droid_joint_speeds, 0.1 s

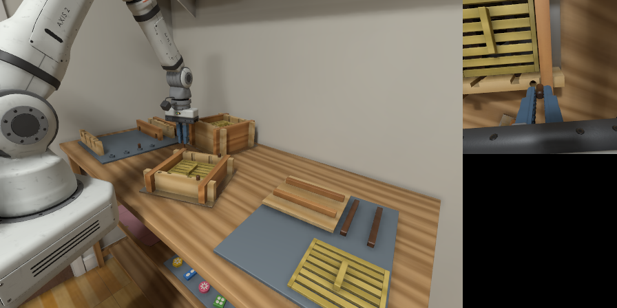R joints 7 30 116 0 34 -10, 528 -61 115, 0 0 -100, -5 100 0, 11. Torso joints 546. Base. Camera -182 -508 413, 87 31 -39, 35 -94 2

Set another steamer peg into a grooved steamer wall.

[0.05, 0.03, -0.03, 0.00, 0.01, -0.05, 1.00, 0.000, 0.000, 0.000, 0.00]
